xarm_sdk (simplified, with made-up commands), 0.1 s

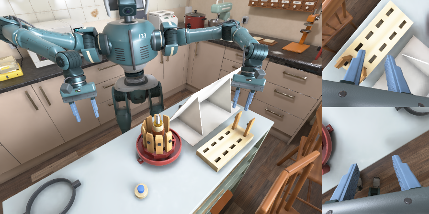R 484 -198 203, 30 6 -95, 18 -98 0, 55. L 543 400 200, 36 -24 -90, -54 -84 1, 34. Base. Camera 996 3 617, -77 13 -63, 18 98 -2
right.set_servo_cartesian([484.2, -198.2, 203.0, -179.8, -17.8, 10.4])
right.set_gripper_position(428)
left.set_servo_cartesian([543.5, 400.1, 200.4, 179.6, -25.6, -32.7])
left.set_gripper_position(261)
base.move(0.0, 0.0, 0.0)

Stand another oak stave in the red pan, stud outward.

right.set_servo_cartesian([484.2, -198.4, 202.9, -179.8, -17.8, 10.4])
left.set_servo_cartesian([519.3, 427.1, 179.1, 179.8, -28.5, -51.8])
base.move(-0.1, 0.1, 0.0)
